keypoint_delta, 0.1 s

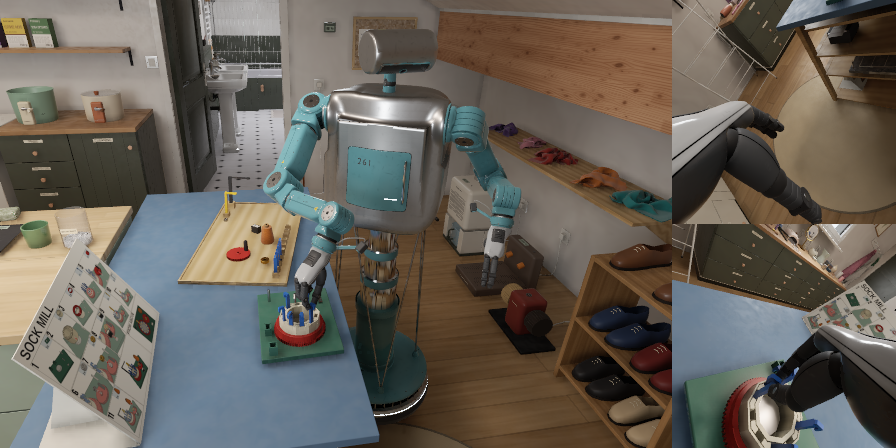R -54 670 879, -2 100 -4, -67 -4 -74, 0, tips 15 36 123, 16 56 125, 7 45 63. L 455 704 1093, 2 99 15, 29 -14 94, 96, tips 15 12 123, 21 -106 124, 4 -106 125. Base. Camera 794, 1 45 89, 100 -1 0

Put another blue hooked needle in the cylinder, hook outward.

R500506500503500503497500497t501511496i502489496m500500500 B500500500
